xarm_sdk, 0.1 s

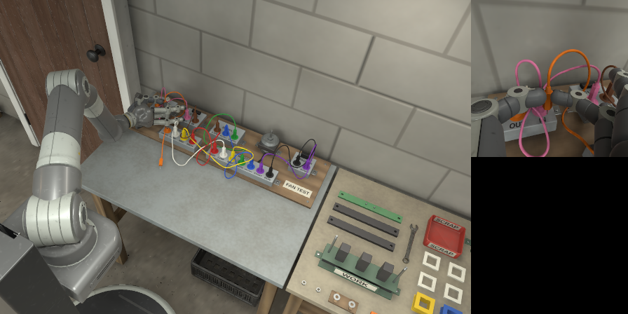R 807 220 94, 96 -24 -17, -25 -97 0, 5, tips 0 -17 158, 30 95 177, 0 12 160, -30 95 176. Base. Camera -219 -559 1289, 59 25 -77, 46 -89 6
arm.set_servo_cartesian([807.4, 220.4, 93.9, -178.9, -80.1, -15.3])
arm.set_gripper_position(27)
arm.move_thumb(0.0, -16.6, 158.0)
arm.move_index(30.3, 94.8, 176.6)
arm.move_middle(0.0, 11.6, 159.8)
arm.move_ring(-30.3, 94.7, 176.2)
base.move(0.0, 0.0, 0.0)

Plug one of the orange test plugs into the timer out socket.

arm.set_servo_cartesian([808.7, 230.0, 109.5, -178.7, -80.1, -15.5])
arm.set_gripper_position(0)
arm.move_thumb(0.0, -9.2, 154.5)
arm.move_index(30.3, 94.4, 176.8)
arm.move_middle(0.0, -2.3, 151.3)
arm.move_ring(-30.3, 95.5, 176.2)
